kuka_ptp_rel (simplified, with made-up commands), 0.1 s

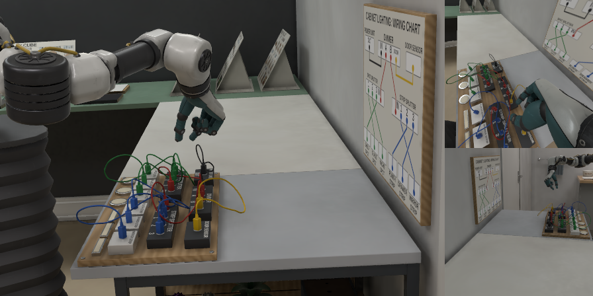R joints 0 78 123 94 -62 26, 391 -303 1048, -27 42 -87, 95 26 -18, 12, tips 15 27 125, 15 66 126, 7 43 74, -10 40 66, -21 40 59. Torso joints 398. Base. Camera -196 -1494 1363, 47 84 -25, 86 -50 -6

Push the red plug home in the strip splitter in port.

PTP_REL {A1 -4.56, A2 -0.90, A3 2.23, A4 -6.06, A5 4.64, A6 5.80}
GRIP(12.0)
